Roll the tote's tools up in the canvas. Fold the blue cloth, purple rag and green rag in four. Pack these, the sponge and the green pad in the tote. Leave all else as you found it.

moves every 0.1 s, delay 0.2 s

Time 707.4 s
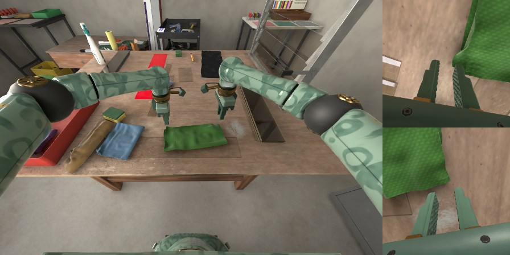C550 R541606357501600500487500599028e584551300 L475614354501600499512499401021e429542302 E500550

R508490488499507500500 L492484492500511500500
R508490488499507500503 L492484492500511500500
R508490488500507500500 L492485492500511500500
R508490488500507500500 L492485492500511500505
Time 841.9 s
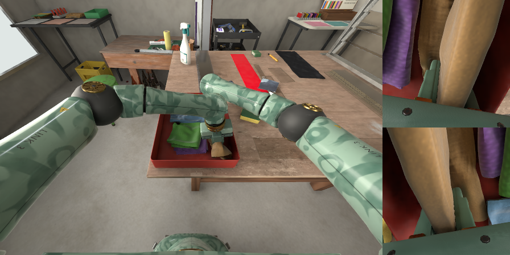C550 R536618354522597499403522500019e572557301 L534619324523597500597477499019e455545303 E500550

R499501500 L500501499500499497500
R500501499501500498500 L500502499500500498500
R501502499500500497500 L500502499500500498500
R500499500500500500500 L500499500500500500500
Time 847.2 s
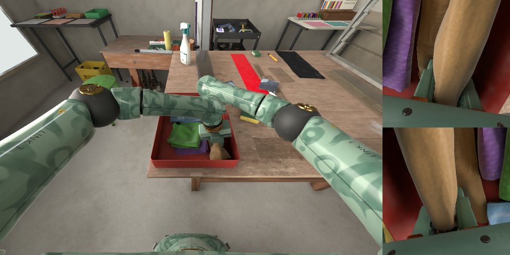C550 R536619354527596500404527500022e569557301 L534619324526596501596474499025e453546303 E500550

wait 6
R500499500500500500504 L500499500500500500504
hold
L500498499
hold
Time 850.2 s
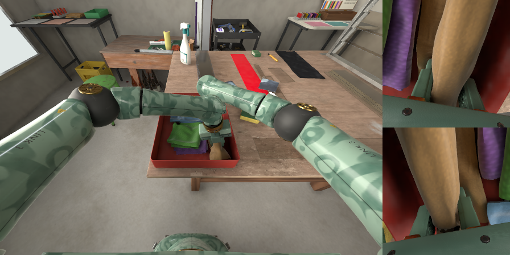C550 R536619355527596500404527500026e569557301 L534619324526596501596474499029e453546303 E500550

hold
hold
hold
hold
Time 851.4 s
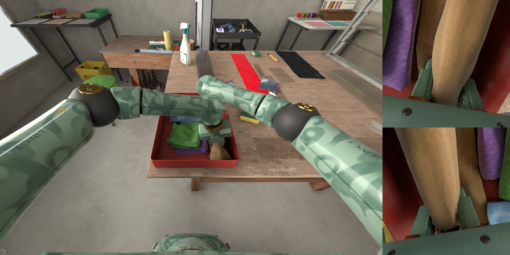C550 R536619355527596500404527500026e569557301 L534619324526596501596474499029e453546303 E500550

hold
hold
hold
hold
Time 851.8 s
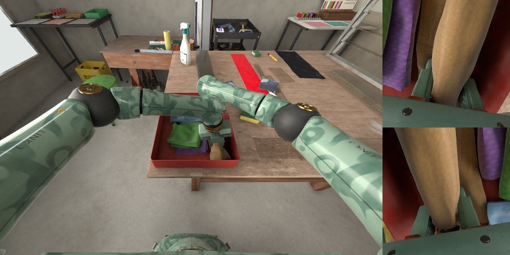C550 R536619355527596500404527500026e569557301 L534619324526596501596474499029e453546303 E500550

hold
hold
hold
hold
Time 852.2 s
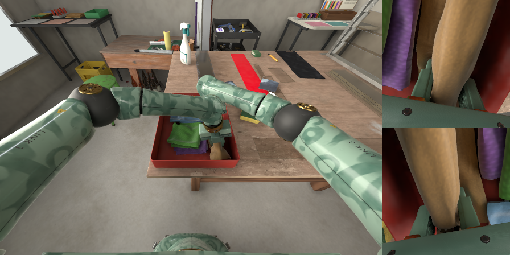C550 R536619355527596500404527500026e569557301 L534619324526596501596474499029e453546303 E500550

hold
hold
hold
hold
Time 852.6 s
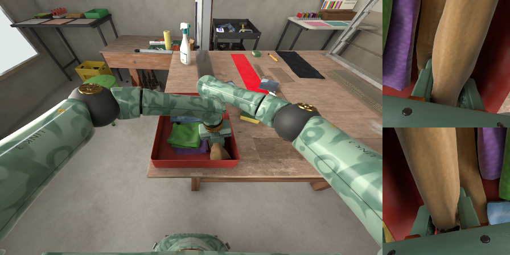C550 R536619355527596500404527500026e569557301 L534619324526596501596474499029e453546303 E500550

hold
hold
R500499499500500500504 L500500500500500500504
L500499500
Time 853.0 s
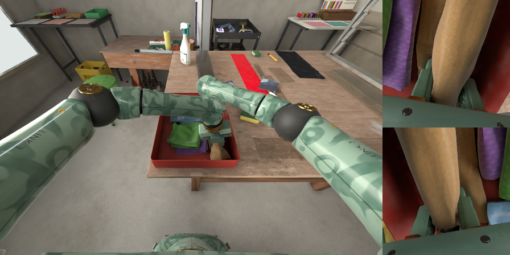C550 R536619355527596500404527500026e569557301 L534619324526596501596474499029e453546303 E500550

hold
R500499500
hold
hold
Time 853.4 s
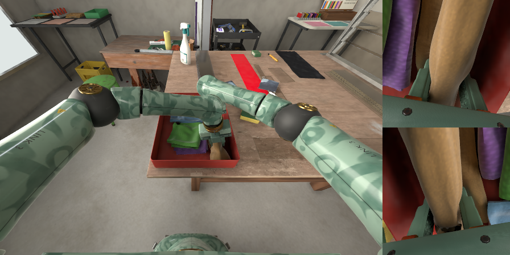C550 R536619354527596500404527499030e569557301 L534619324526596501596474499033e453546303 E500550

hold
hold
hold
hold
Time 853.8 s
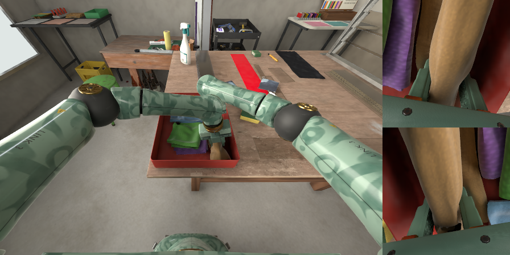C550 R536618355527596500404527499030e569557301 L534619324526596501596474499033e453546303 E500550

hold
hold
hold
hold
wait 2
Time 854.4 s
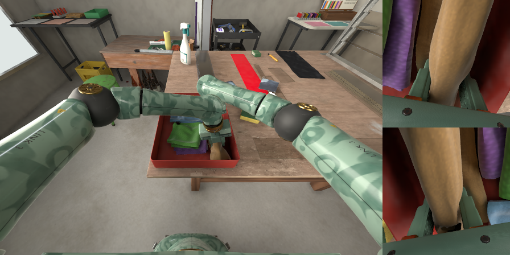C550 R536618355527596500404527499030e569557301 L534619324526596501596474499033e453546303 E500550

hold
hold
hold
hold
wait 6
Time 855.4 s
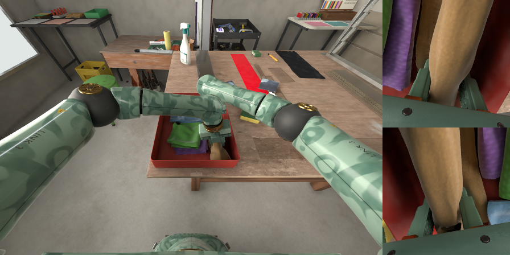C550 R536618355527596500404527499030e569557301 L534619324526596501596474499033e453546303 E500550

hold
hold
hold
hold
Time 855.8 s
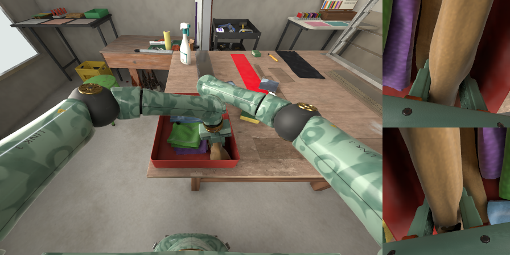C550 R536618355527596500404527499030e569557301 L534619324526596501596474499033e453546303 E500550

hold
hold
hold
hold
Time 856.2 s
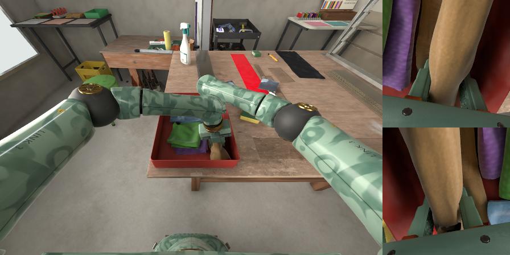C550 R536618355527596500404527499030e569557301 L534619324526596501596474499033e453546303 E500550

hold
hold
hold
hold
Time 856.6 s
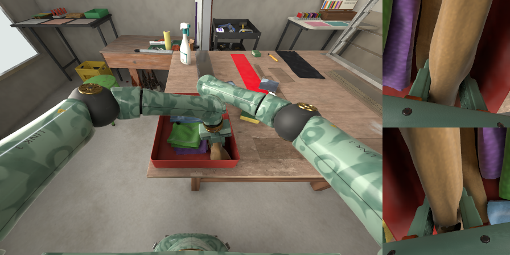C550 R536618355527596500404527499030e569557301 L534619324526596501596474499033e453546303 E500550

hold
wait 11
R500499499500500500505 L500499499500500500504
hold
hold
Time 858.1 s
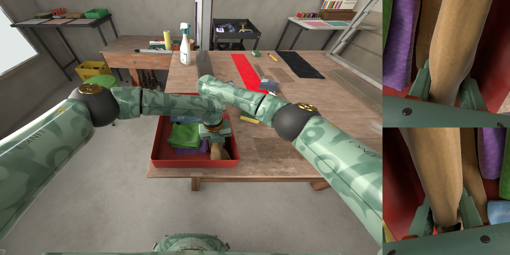C550 R536618355527596500404527499030e569557301 L534619324526596501596474499033e453546303 E500550

L500499500500500500497
hold
hold
R499499500500500500504 L500499499500500500506
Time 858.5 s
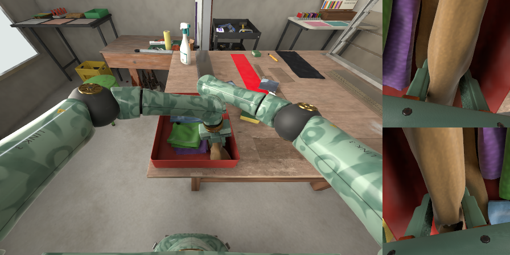C550 R536618354527596500404527499035e569557301 L534619324526596501596474499034e453546303 E500550

hold
R500499499 L499499500
R500499499
R500499500500500500504 L500499499500500500504
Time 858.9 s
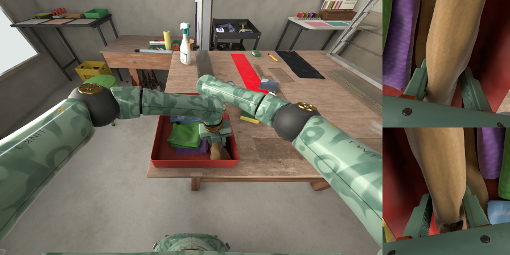C550 R536618355527596499404527499039e569557301 L534619324526596500596474499040e453546303 E500550

L500498499
R500498499500500500504 L500498499500500500504
R500498499
R500499500500500500505 L500499499500500500504
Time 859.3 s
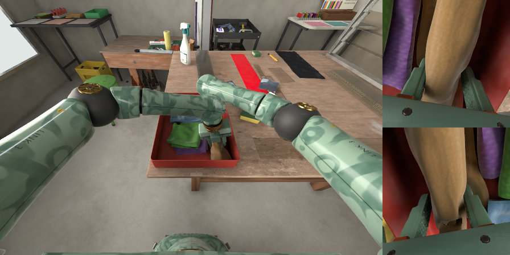C550 R536618355527596499404527499047e569557301 L534618324526596500596474499048e453546303 E500550

R500499500
R499498499 L499498500
hold
hold
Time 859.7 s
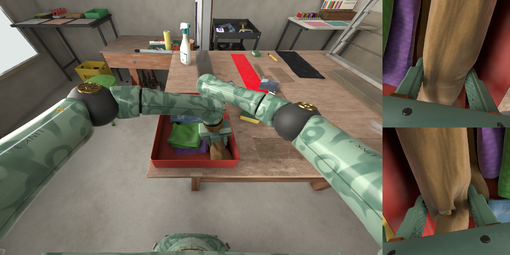C550 R536618355526596499404526499052e569557301 L534618324526596500596474499052e453545303 E500550

hold
R500494500 L500494499
R499488500501500500503 L498488499500500500503
R497480499 L497481499
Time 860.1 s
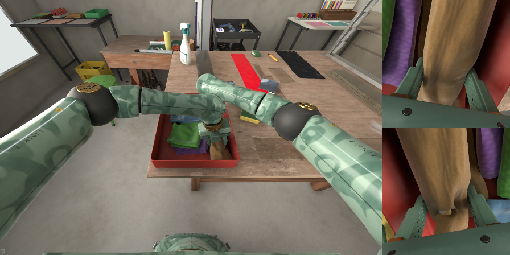C550 R536617354526596499404526499052e569557301 L533618324526596500596474499052e453545303 E500550

R496476499 L495476499
R498475501500500501500 L493474499
R499477502 L490475498501501501500
R501481502499500503500 L486478496501503503500
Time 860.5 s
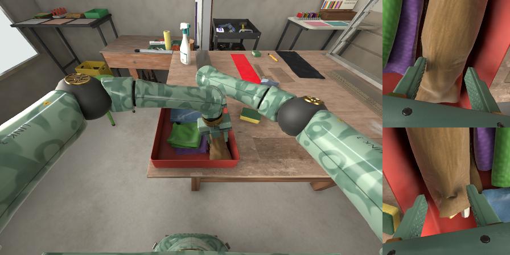C550 R535609355526596500404526500055e570553302 L532609324527596501596473499055e451541304 E500550

R501486502500500504500 L482480495500504505500
R502489503500500505500 L480481494500505506500
R502490503500500505500 L479482495501505506500
R502490504500500505500 L479482495501505505500
